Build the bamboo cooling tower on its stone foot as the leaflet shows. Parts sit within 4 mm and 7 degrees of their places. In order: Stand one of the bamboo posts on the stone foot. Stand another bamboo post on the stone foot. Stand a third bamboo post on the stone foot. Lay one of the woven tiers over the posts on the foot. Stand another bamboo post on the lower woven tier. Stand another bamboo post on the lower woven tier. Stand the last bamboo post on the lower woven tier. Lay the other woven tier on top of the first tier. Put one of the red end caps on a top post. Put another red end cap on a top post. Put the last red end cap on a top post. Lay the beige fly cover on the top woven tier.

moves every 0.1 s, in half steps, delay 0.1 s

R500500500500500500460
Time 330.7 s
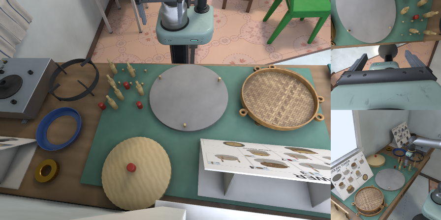C562 R485601387500600500401500511110e493535477

R494490500500500500460
R484476498500500500460
R462488497500500500460
R438522495500500500468
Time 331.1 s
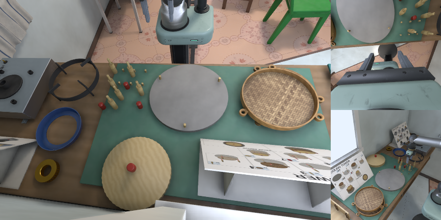C562 R482598387500600500401500511054e493535477

R426548493
R426560493
R428564495
R428566495
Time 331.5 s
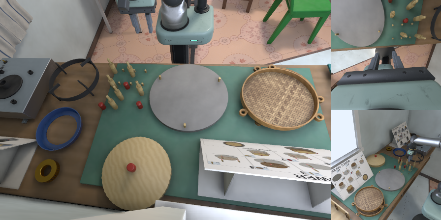C562 R467609385500600500401500511036e491535472

R432566495
R434566495
R438568495
R440570495
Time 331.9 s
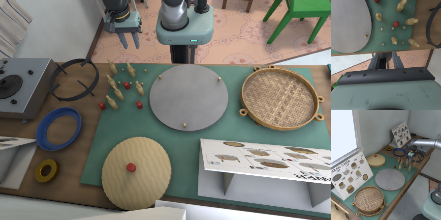C562 R451624384500600500401500511036e488537463

R454562495
R474546497
R488528500
hold
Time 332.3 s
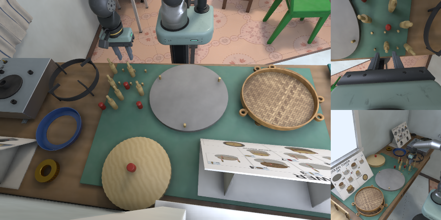C562 R443636383500600500401500511036e485539454

hold
hold
hold
R500528500
R500554500
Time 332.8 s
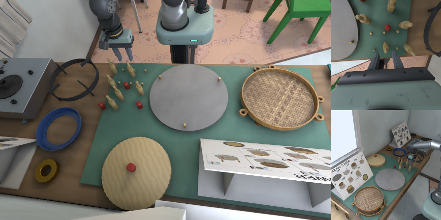C562 R443637383500600500401500511036e484539454

R500554500
R500540500
R500522500
hold
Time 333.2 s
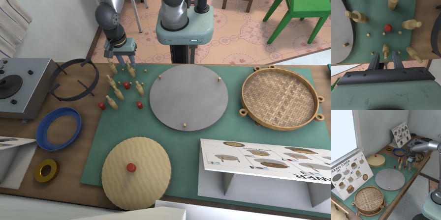C562 R443647383500600500401500511036e483541449

hold
R500500500500500500464
hold
hold
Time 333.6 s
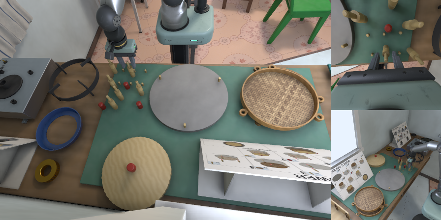C562 R443648383500600500401500511028e483541449

hold
hold
hold
R500482500
R502460500
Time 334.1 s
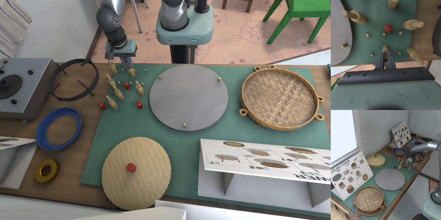C562 R443648383500600500401500511009e483541449

R512440496
R526428491
R550438483
R570458475
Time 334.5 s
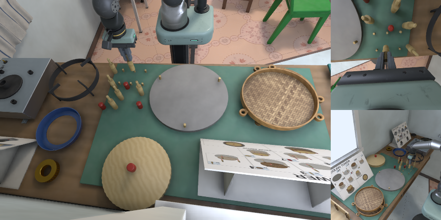C562 R447634382500600500401500511009e485539454

R583478472
R587494472
R585508472
R577516473
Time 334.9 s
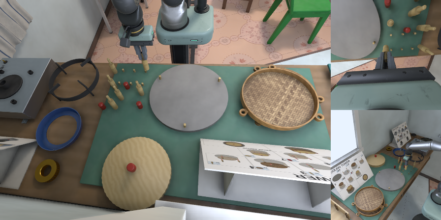C562 R465630376500600500401500511009e489538457

R554524481
R530526489
R512516496
R504504498
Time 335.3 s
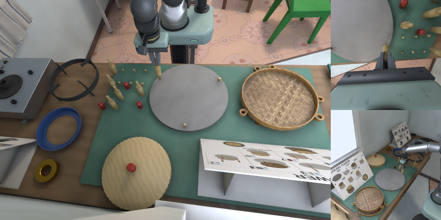C562 R476635372500600500401500511009e491539453

R500500500
hold
hold
R500506500
R500514500
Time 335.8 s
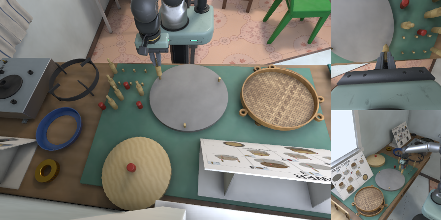C562 R476636372500600500401500511009e491539453

R500522500
R498530500
R500532500
R500528500
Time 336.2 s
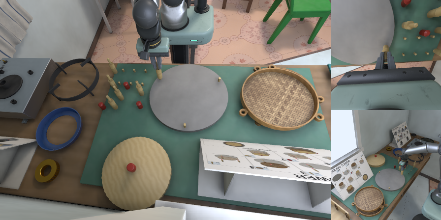C562 R476641372500600500401500511009e491540451

R500516500
hold
hold
R500500500
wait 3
R500500500500500500527
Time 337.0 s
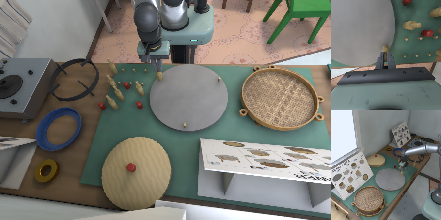C562 R476644372500600500401500511009e491540449

hold
hold
hold
R500492500
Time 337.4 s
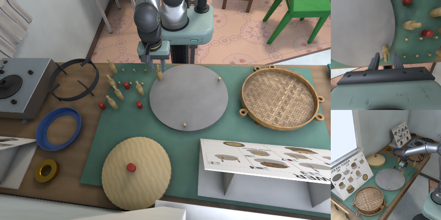C562 R476644372500600500401500511036e491540449

R498472498
R492450496
R476430490
R458424481
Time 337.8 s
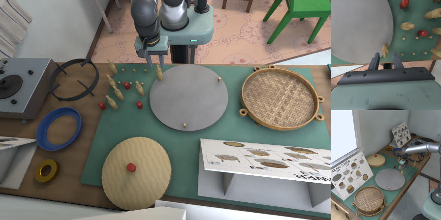C562 R474636371500600500401500511036e491540452

R439442473
R421466464
R413488460
R411504460
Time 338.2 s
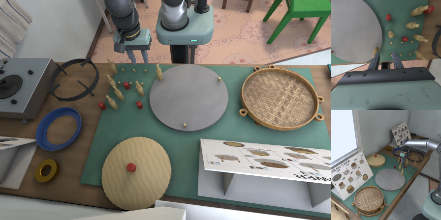C562 R460625365500600500401500511036e488541449

R411516460
R413524460
R419534464
R435542471
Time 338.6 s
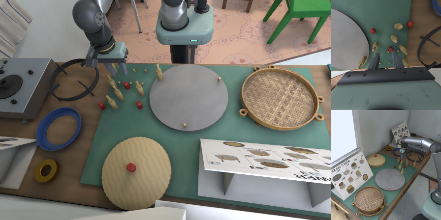C562 R440629356500600500401500511036e480547436

R460544481
R482534492
R494516496
hold
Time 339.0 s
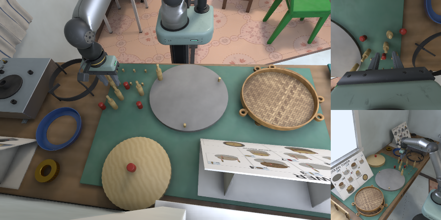C562 R432637352500600500401500511036e475553428

hold
R500526500
R500554500
R500556500
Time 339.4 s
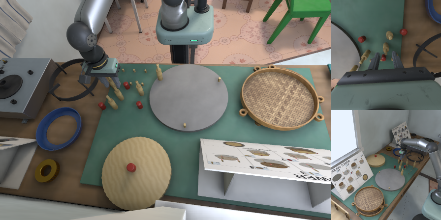C562 R432641352500600500401500511036e475554427

R500540502
R500522502
hold
hold
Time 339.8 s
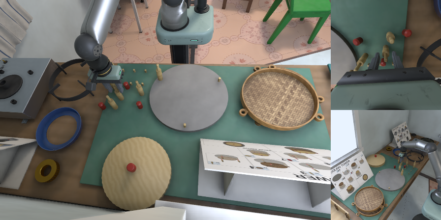C562 R432648352500600500401500511036e474555425

R500498500500500500464
hold
R500500500
hold
hold
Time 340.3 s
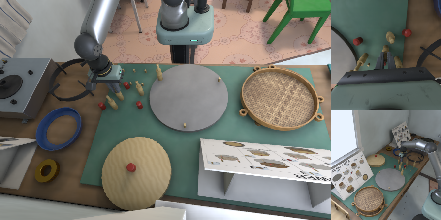C562 R432648352500600500401500511009e474555425

hold
R500478500
R504454498
R518432490
R536424479
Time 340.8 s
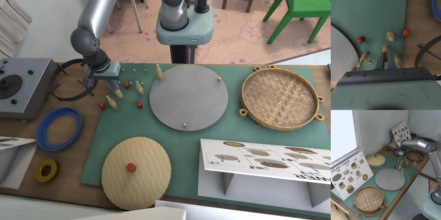C562 R433641352500600500401500511009e474554427

R561436465
R579458456
R589476448
R591484448
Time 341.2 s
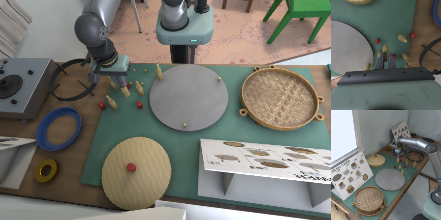C562 R447629344500600500401500511009e480553427

R593490448
R593494448
R591500448
R591502448
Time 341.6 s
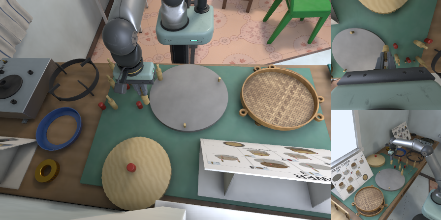C562 R468627332500600500401500511009e486556421

R593504448
R591510448
R587518450
R583526454
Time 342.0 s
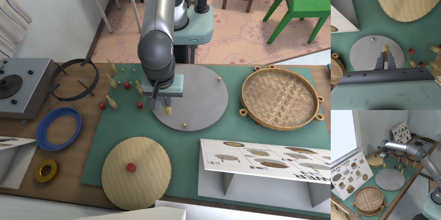C562 R488628320500600500401500511009e494564412

R559532465
R532534481
R512520492
R504506498
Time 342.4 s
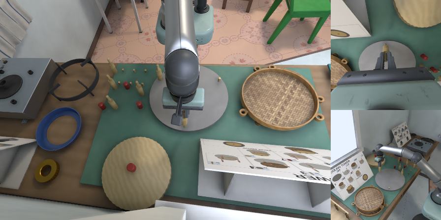C562 R500635314500600500401500511009e499573405

hold
hold
R498506500
R498512500
R500522500
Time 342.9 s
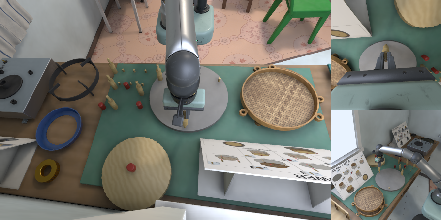C562 R500636314500600500401500511009e499573404

R500530502
R500532500
R500528500
R500518500
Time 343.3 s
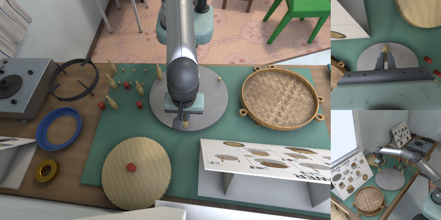C562 R500642314500600500401500511009e499574404

hold
hold
R500502500500500500527
hold
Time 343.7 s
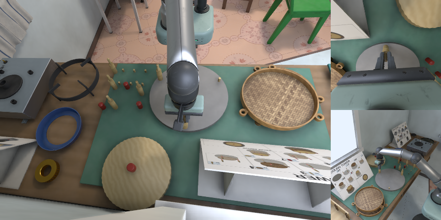C562 R500644314500600500401500511009e499574404

hold
hold
R500486500
R500460500
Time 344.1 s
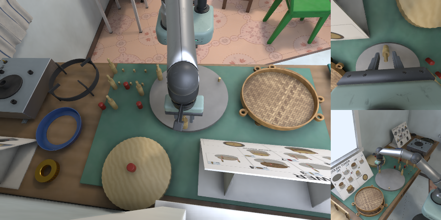C562 R500644314500600500401500511036e499574404

R488438504
R468424513
R442430523
R419452530
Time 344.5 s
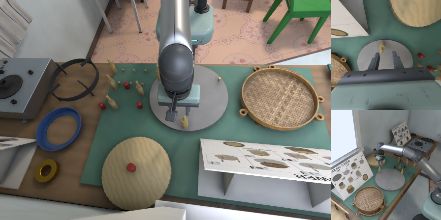C562 R495630316500600500401500511036e498571406

R405478534
R401494536
R401502538
R401506538
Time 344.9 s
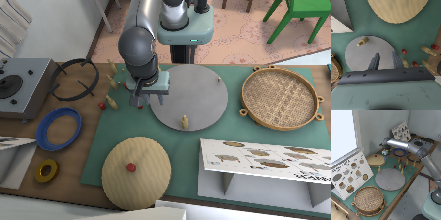C562 R474625324500600500401500511036e489564412

R399504538
R399504538
R401506536
R401510536e468498509
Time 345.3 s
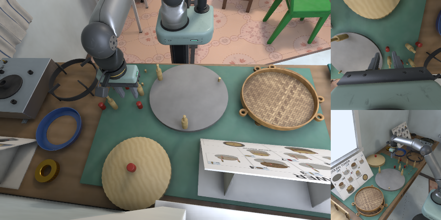C562 R452626332500600500401500511036e481560418

R403518536
R407528536
R425536529
R458542517
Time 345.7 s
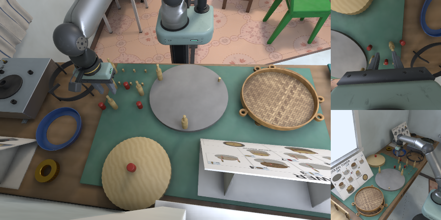C562 R430631340500600500401500511036e473560420

R482534506
hold
hold
hold
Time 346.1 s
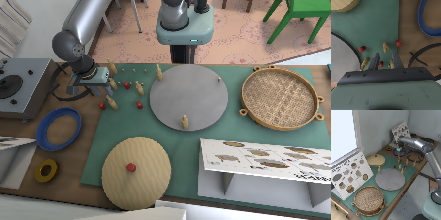C562 R427637341500600500401500511036e470561419

R500500500
R500504500
R500528500
R500550500
R500552500
